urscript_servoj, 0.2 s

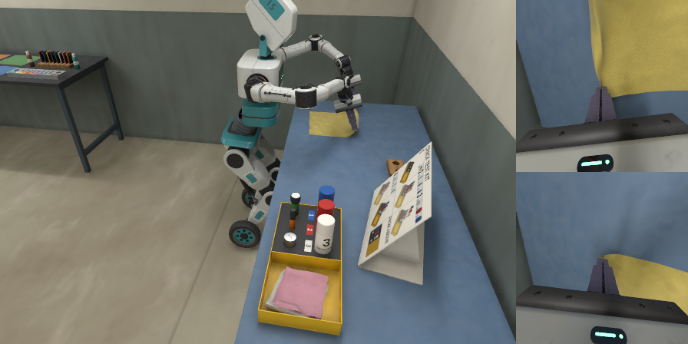R joints 103 39 -101 103 -97 70 -25, 542 -132 55, 35 12 -93, -93 0 -36, 2. L joints 105 36 -104 99 -95 67 -26, 558 124 55, 35 -12 -93, -93 0 -36, 2. Torso joints 279. Base. Camera 345 -1793 888, -15 81 -57, 98 17 -1
servoj([1.7998, 0.6791, -1.7623, 1.8040, -1.6887, 1.2187, -0.4305]) # right
rq_move(251) # right
servoj([1.8288, 0.6274, -1.8101, 1.7275, -1.6510, 1.1768, -0.4560]) # left
rq_move(251) # left
set_torso([0.279])
set_base([0.000, 0.000, 0.0000])

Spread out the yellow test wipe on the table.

servoj([1.7882, 0.6871, -1.7691, 1.8133, -1.7205, 1.1963, -0.4204]) # right
rq_move(255) # right
servoj([1.8192, 0.6240, -1.8187, 1.7275, -1.6828, 1.1599, -0.4451]) # left
rq_move(255) # left
set_base([0.000, 0.000, 0.0001])
